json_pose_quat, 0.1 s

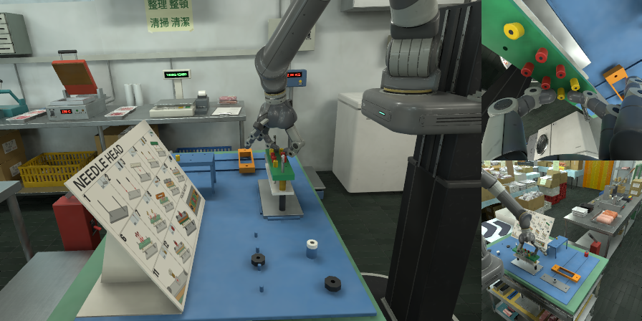R 423 2 142, -13 -22 -97, 71 -70 7, 19, tips 0 -22 158, 30 117 164, 0 20 160, -30 115 164. Base. Camera 541 902 458, 1 -94 -35, -100 0 -3
{"arm": {"position": [0.423, 0.002, 0.142], "rotation": [0.080, 0.916, 0.380, -0.103], "gripper": 0.019, "thumb": [0.000, -0.022, 0.158], "index": [0.030, 0.117, 0.164], "middle": [0.000, 0.020, 0.160], "ring": [-0.030, 0.115, 0.164]}, "base": [0.000, 0.000, 0.000]}

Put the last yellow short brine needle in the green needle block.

{"arm": {"position": [0.423, 0.001, 0.142], "thumb": [0.000, -0.021, 0.158], "index": [0.030, 0.121, 0.160], "ring": [-0.030, 0.119, 0.161]}}
